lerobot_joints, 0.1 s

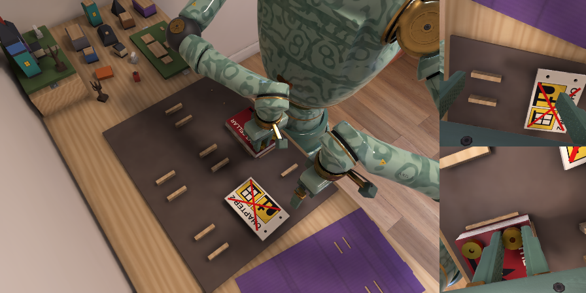R joints 74 -1 -95 99 100 -108 -124, 325 83 60, 1 1 -100, 99 -17 1, 22. L joints 46 62 -45 131 116 -127 7, 362 280 136, 0 -1 -100, 99 -11 0, 110. Torso joints 313. Base. Camera 717 342 823, -34 -38 -86, -74 67 0
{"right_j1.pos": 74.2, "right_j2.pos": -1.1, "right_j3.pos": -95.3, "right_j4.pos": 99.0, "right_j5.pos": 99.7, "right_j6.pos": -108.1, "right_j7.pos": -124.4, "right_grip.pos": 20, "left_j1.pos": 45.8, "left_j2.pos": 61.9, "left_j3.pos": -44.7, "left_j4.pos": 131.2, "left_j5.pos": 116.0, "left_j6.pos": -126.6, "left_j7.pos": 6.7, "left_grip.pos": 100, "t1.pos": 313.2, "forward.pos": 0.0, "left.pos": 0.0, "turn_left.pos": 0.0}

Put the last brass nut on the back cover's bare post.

{"right_j1.pos": 74.5, "right_j2.pos": -1.3, "right_j3.pos": -96.7, "right_j4.pos": 98.1, "right_j5.pos": 99.6, "right_j6.pos": -106.6, "right_j7.pos": -96.7, "right_grip.pos": 12, "left_j1.pos": 45.8, "left_j2.pos": 61.8, "left_j3.pos": -44.7, "left_j4.pos": 131.1, "left_j5.pos": 116.0, "left_j6.pos": -126.6, "left_j7.pos": 6.7, "left_grip.pos": 100, "t1.pos": 313.5, "forward.pos": 0.0, "left.pos": 0.0, "turn_left.pos": 0.0}
